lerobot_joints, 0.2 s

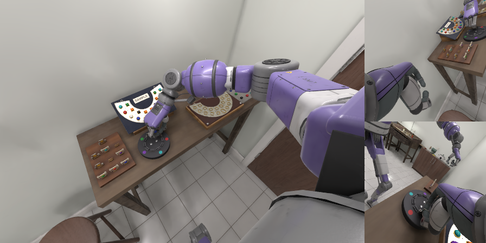R joints 89 47 -83 84 119 -64 -82, 459 -134 29, -5 12 -99, -23 96 13, 0, tips 17 38 106, 19 51 108, 7 44 63, -10 43 55. L joints 68 92 -58 125 75 -40 12, 419 317 127, 0 0 -100, -90 43 0, 4, tips 18 -33 107, 18 -61 108, 6 -43 74, -10 -40 66. Torso joints 431. Base. Head -34 52. Camera 149 -42 507, 51 -34 -79, -56 -83 0
{"right_j1.pos": 88.6, "right_j2.pos": 47.1, "right_j3.pos": -83.0, "right_j4.pos": 84.0, "right_j5.pos": 118.7, "right_j6.pos": -63.5, "right_j7.pos": -82.4, "right_grip.pos": 0, "right_thumb_x.pos": 17.1, "right_thumb_y.pos": 37.9, "right_thumb_z.pos": 106.0, "right_index_x.pos": 19.4, "right_index_y.pos": 50.9, "right_index_z.pos": 108.0, "right_middle_x.pos": 6.7, "right_middle_y.pos": 44.3, "right_middle_z.pos": 63.1, "right_ring_x.pos": -10.0, "right_ring_y.pos": 43.5, "right_ring_z.pos": 55.5, "left_j1.pos": 67.9, "left_j2.pos": 92.4, "left_j3.pos": -57.9, "left_j4.pos": 124.5, "left_j5.pos": 74.9, "left_j6.pos": -39.7, "left_j7.pos": 12.1, "left_grip.pos": 4, "left_thumb_x.pos": 17.6, "left_thumb_y.pos": -32.8, "left_thumb_z.pos": 106.8, "left_index_x.pos": 18.0, "left_index_y.pos": -60.6, "left_index_z.pos": 107.8, "left_middle_x.pos": 6.3, "left_middle_y.pos": -43.4, "left_middle_z.pos": 74.4, "left_ring_x.pos": -9.9, "left_ring_y.pos": -40.4, "left_ring_z.pos": 66.1, "t1.pos": 431.4, "forward.pos": 0.0, "left.pos": 0.0, "turn_left.pos": 0.0, "pan.pos": -33.8, "tilt.pos": 51.8}

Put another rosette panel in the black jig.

{"right_j1.pos": 89.0, "right_j2.pos": 46.9, "right_j3.pos": -84.4, "right_j4.pos": 83.4, "right_j5.pos": 119.4, "right_j6.pos": -62.8, "right_j7.pos": -83.3, "right_grip.pos": 0, "right_thumb_x.pos": 18.6, "right_thumb_y.pos": 46.8, "right_thumb_z.pos": 101.3, "right_index_x.pos": 20.6, "right_index_y.pos": 43.2, "right_index_z.pos": 102.9, "right_middle_x.pos": 6.7, "right_middle_y.pos": 44.3, "right_middle_z.pos": 63.1, "right_ring_x.pos": -10.0, "right_ring_y.pos": 43.5, "right_ring_z.pos": 55.5, "left_j1.pos": 67.9, "left_j2.pos": 92.4, "left_j3.pos": -57.8, "left_j4.pos": 124.5, "left_j5.pos": 75.0, "left_j6.pos": -39.8, "left_j7.pos": 12.1, "left_grip.pos": 5, "left_thumb_x.pos": 17.6, "left_thumb_y.pos": -32.7, "left_thumb_z.pos": 106.8, "left_index_x.pos": 18.4, "left_index_y.pos": -60.5, "left_index_z.pos": 107.6, "left_middle_x.pos": 5.5, "left_middle_y.pos": -43.4, "left_middle_z.pos": 74.5, "left_ring_x.pos": -9.4, "left_ring_y.pos": -39.9, "left_ring_z.pos": 65.7, "t1.pos": 431.1, "forward.pos": 0.0, "left.pos": 0.0, "turn_left.pos": 0.0, "pan.pos": -33.8, "tilt.pos": 51.7}
